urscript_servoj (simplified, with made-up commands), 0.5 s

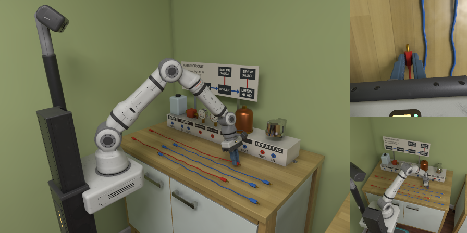R joints 31 42 98 -23 34 76, 544 -350 27, 1 -26 -97, -100 -2 0, 14. Torso joints 565. Base. Camera -395 -968 652, 63 71 -32, 73 -68 -5
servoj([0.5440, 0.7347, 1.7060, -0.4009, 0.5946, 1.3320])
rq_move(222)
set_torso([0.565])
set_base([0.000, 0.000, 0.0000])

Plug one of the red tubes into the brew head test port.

servoj([0.5706, 0.6760, 1.7047, -0.2854, 0.5656, 0.8513])
rq_move(255)
set_base([0.000, 0.000, -0.0001])
